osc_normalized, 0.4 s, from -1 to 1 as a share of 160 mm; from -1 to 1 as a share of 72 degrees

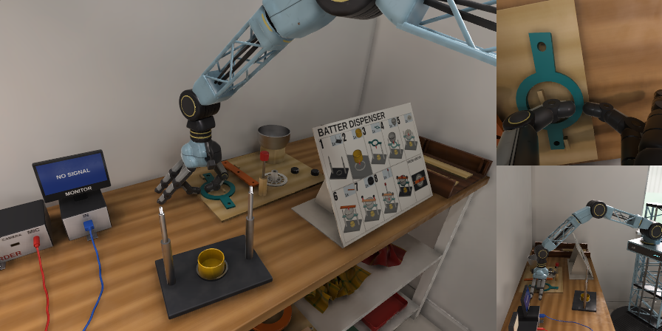R 871 -261 12, 2 2 -100, 73 68 3, 11, tips 0 -18 157, 30 125 156, 0 16 160, -30 125 156. Camera 465 406 520, 32 -82 -47, -93 -37 2

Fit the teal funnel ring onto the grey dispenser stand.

[-0.002, 0.002, 0.014, 0.000, 0.000, 0.000, 1.00, 0.000, 0.004, -0.009, 0.000, -0.025, 0.025, 0.000, -0.025, -0.013, 0.000, -0.025, 0.025]
